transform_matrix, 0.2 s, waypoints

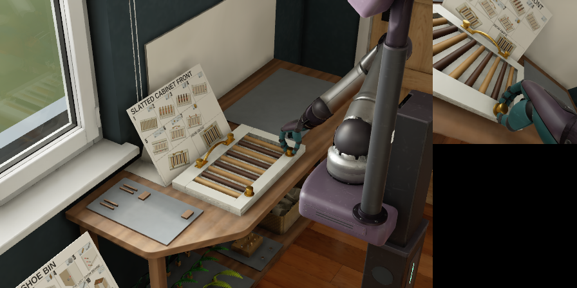R 421 -321 55, 0 0 -100, 99 -11 0, 18, tips 15 29 124, 24 62 125, 7 63 125, -9 40 63, -21 39 57. Base. Camera -481 1453 1382, 47 -69 -55, -83 -56 -1
matrix: 0.113 0.994 -0.002 0.421 0.994 -0.113 0.001 -0.321 0.001 -0.002 -1.000 0.055; gripper: 0.018; thumb: 0.015 0.029 0.124; index: 0.024 0.062 0.125; middle: 0.007 0.063 0.125; ring: -0.009 0.040 0.063; little: -0.021 0.039 0.057
base: 0.000 0.000 0.000

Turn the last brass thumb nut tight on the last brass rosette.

matrix: 0.647 0.762 -0.001 0.420 0.762 -0.647 0.003 -0.321 0.002 -0.003 -1.000 0.055; gripper: 0.003; thumb: 0.017 0.041 0.122; index: 0.023 0.058 0.124; middle: 0.006 0.059 0.124; ring: -0.010 0.040 0.060; little: -0.020 0.040 0.055
